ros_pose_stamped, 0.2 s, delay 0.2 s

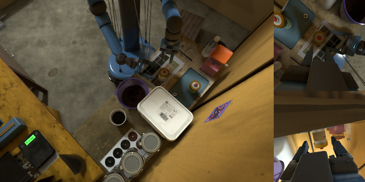R 462 64 50, 44 86 -26, -89 45 0, 80. L 447 129 163, 24 -6 -97, -41 -91 -4, 40. Base. Camera 882 -124 952, -33 6 -94, 18 98 0
right_pose: {position: {x: 0.4618, y: 0.0636, z: 0.0503}, orientation: {x: -0.414, y: 0.677, z: 0.318, w: 0.519}}
right_gripper: {position: 0.0796}
left_pose: {position: {x: 0.4475, y: 0.1294, z: 0.1632}, orientation: {x: 0.970, y: -0.210, z: 0.122, w: 0.004}}
left_gripper: {position: 0.0402}
base: {forward: 0.0000, left: 0.0000, turn_left: 0.000}

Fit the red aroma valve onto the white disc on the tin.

right_pose: {position: {x: 0.4503, y: 0.0406, z: 0.0670}, orientation: {x: -0.414, y: 0.677, z: 0.318, w: 0.519}}
left_pose: {position: {x: 0.4474, y: 0.1296, z: 0.1631}, orientation: {x: 0.970, y: -0.210, z: 0.123, w: 0.004}}
base: {forward: -0.0001, left: 0.0001, turn_left: 0.000}
